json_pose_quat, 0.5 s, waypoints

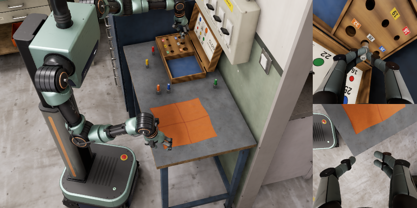R 479 -197 945, 23 21 -95, 97 0 24, 43, tips 0 -31 145, 12 29 146, -12 29 146. L 445 668 913, 10 10 -99, -90 43 -5, 1, tips 0 11 145, 12 -5 146, -12 -10 147. Base. Camera 667 -1049 2267, -15 63 -76, 98 20 -3
{"right": {"position": [0.479, -0.197, 0.945], "rotation": [0.010, 0.688, 0.708, 0.156], "gripper": 0.043, "thumb": [0.000, -0.031, 0.145], "index": [0.012, 0.029, 0.146], "middle": [-0.012, 0.029, 0.146]}, "left": {"position": [0.445, 0.668, 0.913], "rotation": [0.071, -0.533, 0.843, 0.015], "gripper": 0.001, "thumb": [0.000, 0.011, 0.145], "index": [0.012, -0.005, 0.146], "middle": [-0.012, -0.010, 0.147]}, "base": [0.000, 0.000, 0.000]}

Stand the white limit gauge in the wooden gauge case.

{"right": {"gripper": 0.044, "index": [0.012, 0.030, 0.146], "middle": [-0.012, 0.030, 0.146]}, "left": {"position": [0.445, 0.668, 0.911], "rotation": [0.072, -0.533, 0.843, 0.016], "gripper": 0.000, "thumb": [0.000, 0.002, 0.141], "index": [0.012, -0.003, 0.145], "middle": [-0.012, 0.002, 0.142]}}
